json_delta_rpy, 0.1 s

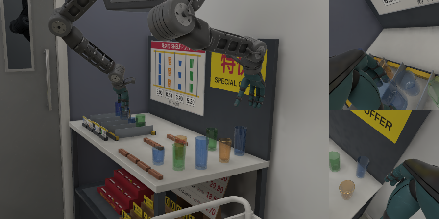R 194 -283 270, -13 21 -97, 99 -2 -14, 96, tips 15 -12 123, 21 106 124, 4 106 125, -13 107 122. L 309 473 127, 1 -2 -100, -80 -60 0, 45, tips 15 -14 124, 24 -74 125, 7 -74 125, -10 -42 56. Base. Camera -1003 -910 519, 75 63 -20, 65 -76 1

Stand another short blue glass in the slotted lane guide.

{"left": {"position": {"x": -0.1, "y": 2.4, "z": -14.5}, "rotation": {"roll": -0.1, "pitch": 0.0, "yaw": 0.2}, "grip": 0.31}}
